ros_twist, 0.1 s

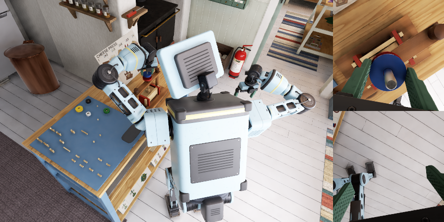R 326 -380 939, 1 -1 -100, 1 -100 1, 110. L 530 224 1048, 31 2 -95, 5 -100 0, 52. Base. Camera -501 345 1892, 63 -16 -76, -20 -98 4

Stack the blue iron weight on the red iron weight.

right_twist: {linear: {x: 0.000, y: 0.000, z: 0.000}, angular: {x: 0.00, y: 0.00, z: 0.00}}
right_gripper: {position: 0.110}
left_twist: {linear: {x: 0.000, y: 0.002, z: -0.039}, angular: {x: 0.00, y: 0.00, z: 0.00}}
left_gripper: {position: 0.043}
cmd_vel: {linear: {x: 0.000, y: 0.000}, angular: {z: 0.00}}
